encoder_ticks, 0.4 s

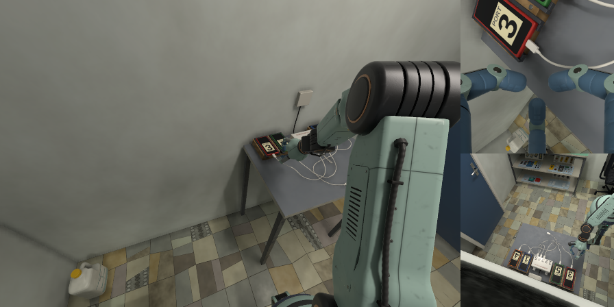R joints 32 29 110 85 22 72, 532 -247 126, 60 1 -80, -80 0 -60, 24, tips 0 -20 134, 18 10 134, -17 10 134. Torso joints 279. Base. Camera 50 184 713, 68 -23 -70, -32 -95 0
2411,2376,3295,3013,2300,2864,24,0,-20,134,18,10,134,-17,10,134,279,0,0,2048

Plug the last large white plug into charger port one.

2411,2376,3295,3013,2300,2864,142,0,-80,147,71,41,147,-71,41,146,279,0,0,2048
